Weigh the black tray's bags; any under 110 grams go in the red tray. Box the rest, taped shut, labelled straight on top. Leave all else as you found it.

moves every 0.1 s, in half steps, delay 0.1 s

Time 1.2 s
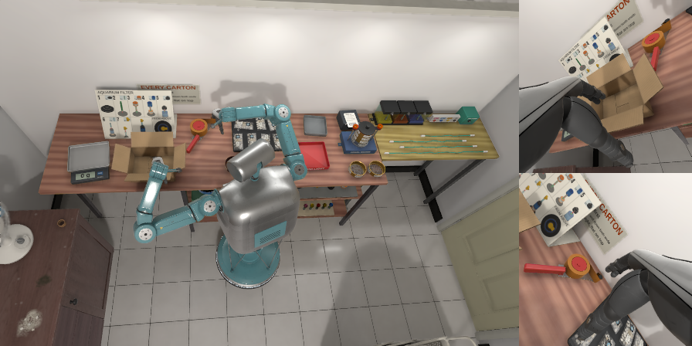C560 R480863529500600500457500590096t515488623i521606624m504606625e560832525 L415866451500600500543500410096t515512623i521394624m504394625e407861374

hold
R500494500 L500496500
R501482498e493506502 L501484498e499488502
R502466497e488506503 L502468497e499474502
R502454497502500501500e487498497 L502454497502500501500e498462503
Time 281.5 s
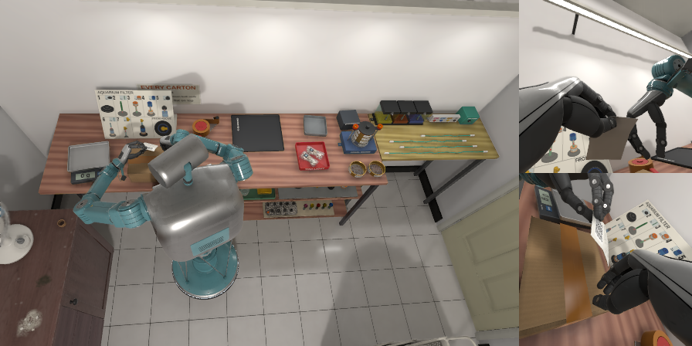C560 R411893500495600493420500561012t515533624i521560625m504561626e502870486 L385876492583528549503585447000t516460623i521449625m505449623e344857393

hold
L502500501
hold
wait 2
L501512493501492493500
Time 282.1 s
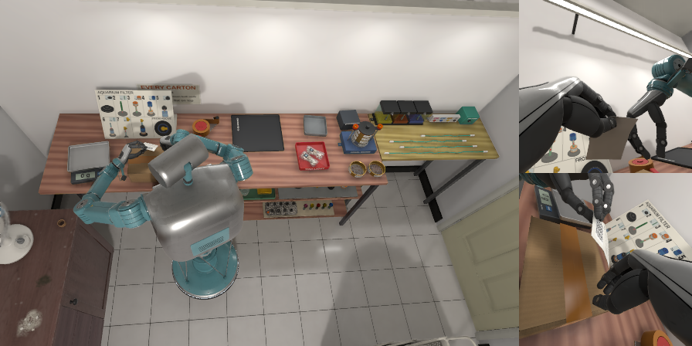C560 R411893500495600493421500561012t515533624i521560625m504561626e502870486 L385876492583528549503585447000t516460623i521449625m505449623e344857393

L499522484501484488500
L500530480501480486500
L500530480501480483500
L499528482501482483500e518528474
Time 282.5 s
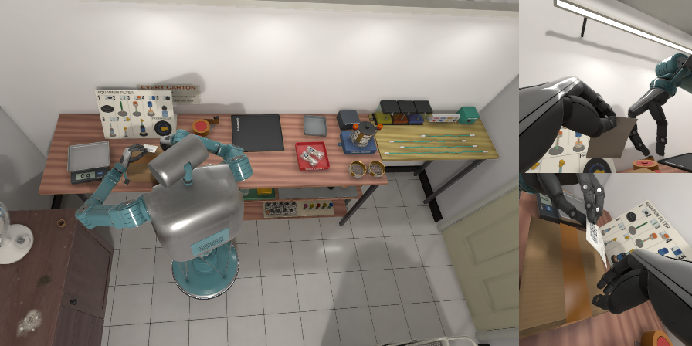C560 R411893500495600493420500561012t515533624i521560625m504561626e502870486 L385880490579522557514584448000t516460623i521449625m505449623e346862388

L499524484501484486500
L502514491502490491500
hold
L500500500
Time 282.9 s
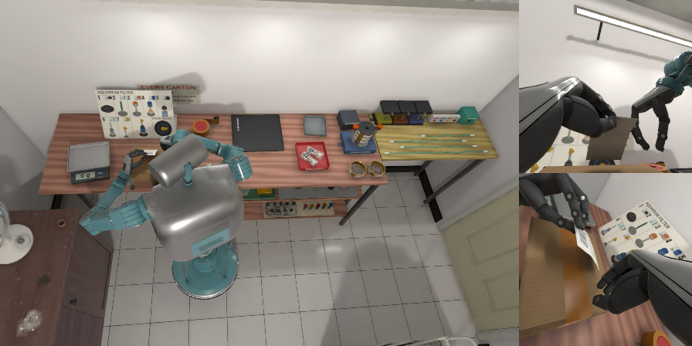C560 R411893500495600493420500561012t515533624i521560625m504561626e502870486 L384884487574513566528582451000t516460623i521449625m505449623e350867384

hold
hold
L501514498
L500526497
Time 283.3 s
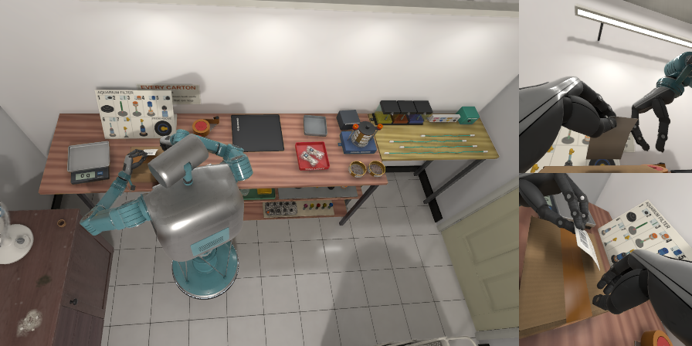C560 R411893500495600493421500561012t515533624i521560625m504561626e502870486 L384884487574513566529583451000t516460623i521449625m505449623e350867384

L501530496497500500500
R497500500 L502526491494500501500
R483504499 L501526488494500501500
R467508497 L500526487494500501500
